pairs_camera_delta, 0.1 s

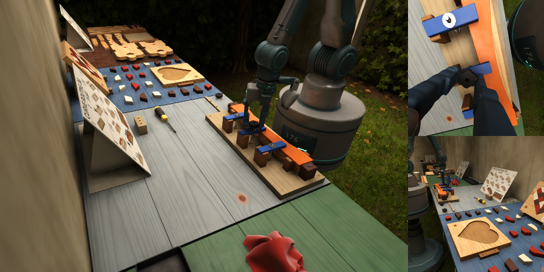R 198 -42 914, -3 81 59, 99 10 -9, 35. Base. Camera 597, 3 -82 -58

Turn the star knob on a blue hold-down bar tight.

position x=-3 y=+4 z=-6 rotation rx=-1.5 ry=+26.4 rz=+19.0 grip=-35
